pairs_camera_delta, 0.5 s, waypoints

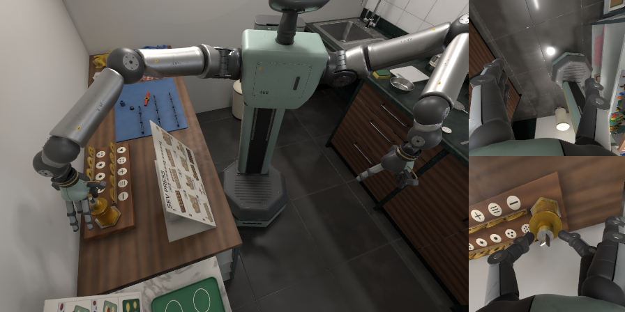R -495 161 791, -3 61 79, 9 79 -61, 39, tips 0 -30 145, 23 93 137, 0 27 147, -23 93 137. L 534 85 837, -4 61 79, -100 -4 -2, 126, tips 0 76 145, 23 -74 147, 0 -74 147, -23 -74 147. Base. Camera 1706, 4 -61 -79

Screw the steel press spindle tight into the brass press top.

R: position x=+0 y=+1 z=+1 rotation rx=+0.3 ry=+0.4 rz=+0.4 grip=-8 thumb thumb_x=+0 thumb_y=+6 thumb_z=+0 index index_x=+0 index_y=+9 index_z=-8 middle middle_x=+0 middle_y=-5 middle_z=+0 ring ring_x=+0 ring_y=+9 ring_z=-8 | L: position x=+0 y=+0 z=+0 rotation rx=-0.1 ry=+0.1 rz=-0.1 | base forward=+0 left=+0 turn_left=+0.0
